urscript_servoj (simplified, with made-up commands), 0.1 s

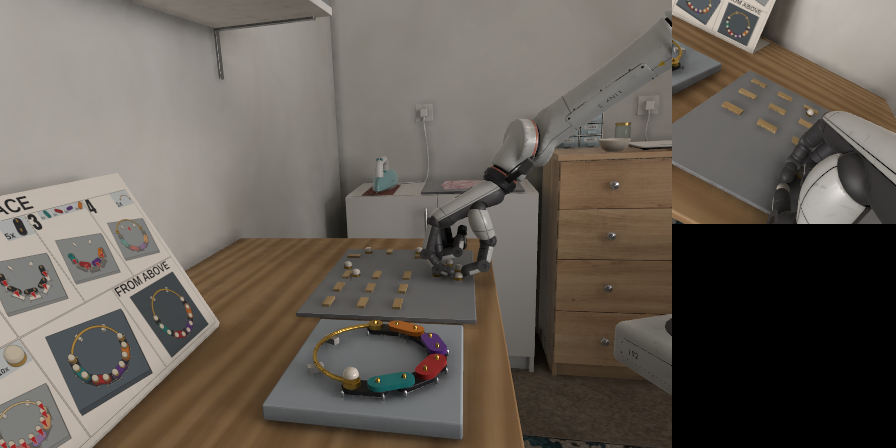R joints 47 -11 137 38 35 -63, 434 -226 13, 8 19 -98, 91 -42 0, 2, tips 24 49 155, 26 81 157, 9 62 95, -14 58 85, -30 58 76. Torso joints 343. Base. Camera 812 626 334, -17 -96 -22, -98 18 -6
servoj([0.8154, -0.1953, 2.3916, 0.6676, 0.6186, -1.1067])
rq_move(252)
set_thumb([0.024, 0.049, 0.155])
set_index([0.026, 0.081, 0.157])
set_middle([0.009, 0.062, 0.095])
set_ring([-0.014, 0.058, 0.085])
set_little([-0.030, 0.058, 0.076])
set_torso([0.343])
set_base([0.000, 0.000, 0.0000])

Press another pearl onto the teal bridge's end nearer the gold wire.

servoj([0.8136, -0.2080, 2.3819, 0.6358, 0.6354, -1.0783])
rq_move(254)
set_thumb([0.025, 0.059, 0.150])
set_index([0.027, 0.071, 0.152])
set_middle([0.009, 0.062, 0.091])
set_ring([-0.014, 0.059, 0.081])
set_little([-0.030, 0.059, 0.073])
